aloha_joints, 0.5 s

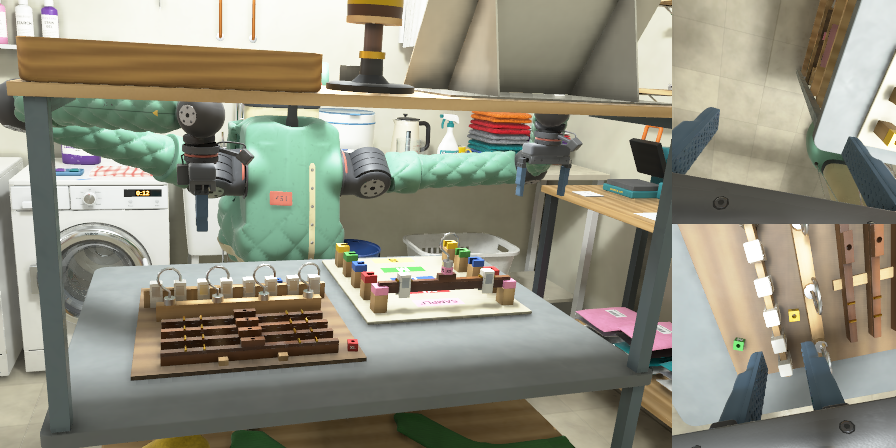R joints 129 55 -113 112 113 -91 -38, 681 -293 186, 0 0 -100, 100 0 0, 32. L joints 145 88 -116 118 106 -114 33, 515 564 209, 0 0 -100, 0 -100 0, 110. Torso joints 483. Base. Camera 1830 -346 500, -93 26 -26, 26 96 5
[2.530, 1.538, -2.025, 2.068, 1.850, -1.993, 0.583, 1.00, 2.250, 0.963, -1.978, 1.949, 1.971, -1.588, -0.660, 0.29, 0.483, 0.000, 0.000, 0.000]

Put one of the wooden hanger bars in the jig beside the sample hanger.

[2.530, 1.539, -2.024, 2.070, 1.850, -1.993, 0.584, 1.00, 2.137, 0.793, -1.993, 1.772, 1.946, -1.495, -0.690, 0.29, 0.484, 0.000, 0.000, 0.000]
